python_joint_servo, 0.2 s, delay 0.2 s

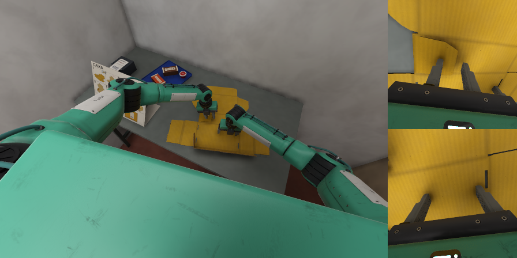R joints 44 16 -76 72 43 -72 50, 582 -52 16, 11 2 -99, 13 -99 0, 89. L joints 59 17 -95 57 81 -51 48, 654 68 29, 4 -26 -97, 12 -96 26, 36. Torso joints 843. Base. Camera 116 18 817, 47 13 -87, 27 -96 0
right.servo_j([0.770, 0.276, -1.333, 1.250, 0.755, -1.251, 0.866])
right.gripper.move(0.089)
left.servo_j([1.033, 0.290, -1.652, 0.997, 1.420, -0.894, 0.837])
left.gripper.move(0.036)
torso.move(0.843)
base.move(0.000, 0.000, 0.000)

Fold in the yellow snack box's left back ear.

right.servo_j([0.759, 0.274, -1.336, 1.224, 0.757, -1.220, 0.844])
left.servo_j([1.087, 0.413, -1.635, 1.160, 1.415, -0.970, 0.877])
left.gripper.move(0.032)
torso.move(0.842)
